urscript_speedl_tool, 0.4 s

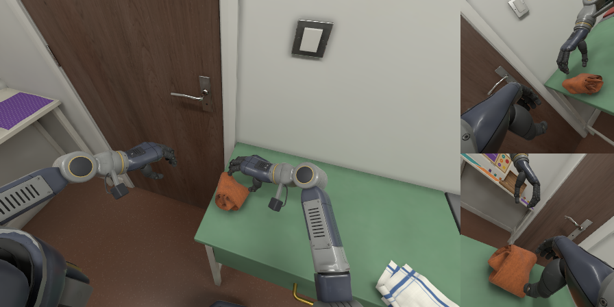R 36 574 395, -32 92 22, -76 -39 52, 68, tips 15 5 124, 21 88 126, 4 88 125, -12 89 122, -27 90 109. L -196 511 393, 24 94 24, -65 34 -67, 37, tips 15 -21 124, 21 -73 126, 4 -72 126, -13 -73 121, -28 -75 109. Base. Camera 1455, 0 75 67, 100 0 0

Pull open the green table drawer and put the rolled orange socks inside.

speedl(in_tool([-0.003, -0.024, 0.034, -0.10, -0.02, 0.05]), a=5) # right
rq_move(73) # right
set_thumb([0.000, 0.000, 0.000]) # right
set_index([0.000, 0.000, 0.000]) # right
set_middle([0.000, 0.000, 0.000]) # right
set_ring([0.000, 0.000, 0.000]) # right
set_little([0.000, 0.000, 0.000]) # right
speedl(in_tool([0.000, 0.000, 0.000, 0.00, 0.00, 0.00]), a=5) # left
rq_move(158) # left
set_thumb([0.000, 0.000, 0.000]) # left
set_index([0.000, 0.000, 0.000]) # left
set_middle([0.000, 0.000, 0.000]) # left
set_ring([0.000, 0.000, 0.000]) # left
set_little([0.000, 0.000, 0.000]) # left
set_base([0.000, 0.000, 0.000])
